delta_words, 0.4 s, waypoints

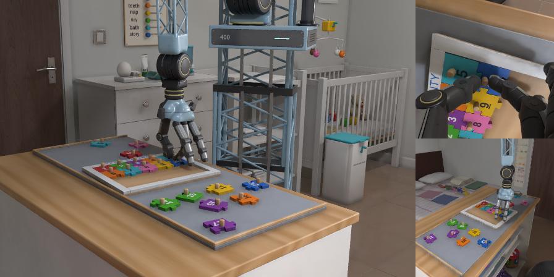R -100 432 1579, 1 100 0, 77 0 -64, 10, tips 0 -18 176, 30 98 175, 0 16 178, -30 95 176. Base. Camera 480, 0 24 97, 100 -1 0

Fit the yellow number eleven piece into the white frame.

R right 7 up 30 near 14 ccw 3 open 12t500494500i500521486m500505500r500519490 B500500500
